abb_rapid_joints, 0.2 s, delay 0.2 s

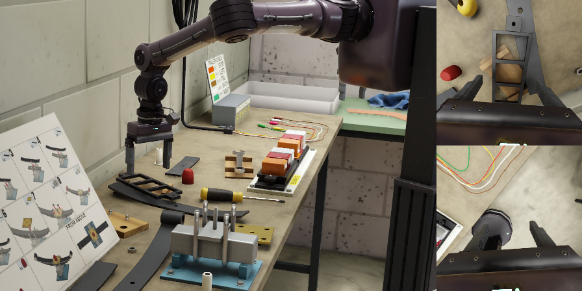R joints 100 77 -105 115 -84 -1 -40, 392 -356 168, 0 0 -100, -23 -97 0, 79. L joints 102 82 -127 86 -65 3 90, 392 534 71, 0 0 -100, 7 100 0, 103. Torso joints 824. Base. Camera -994 1698 609, 68 -69 -25, -71 -71 5
T_ROB_R: MoveAbsJ [99.9,77.5,-105.5,115.3,-84.0,-0.6,-39.5], vmax, fine, tool0;
T_ROB_R: g_MoveTo 78.6;
T_ROB_L: MoveAbsJ [102.3,82.2,-127.2,86.1,-65.0,3.0,90.0], vmax, fine, tool0;
T_ROB_L: g_MoveTo 102.7;
Set_torso [823.6];
Set_base [0.0,0.0,0.0];

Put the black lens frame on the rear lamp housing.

T_ROB_R: MoveAbsJ [100.1,77.6,-105.3,115.4,-84.3,-0.4,-39.4], vmax, fine, tool0;
T_ROB_L: MoveAbsJ [93.8,79.7,-124.6,83.4,-59.2,3.8,91.0], vmax, fine, tool0;
Set_torso [821.6];
Set_base [0.0,0.2,0.0];
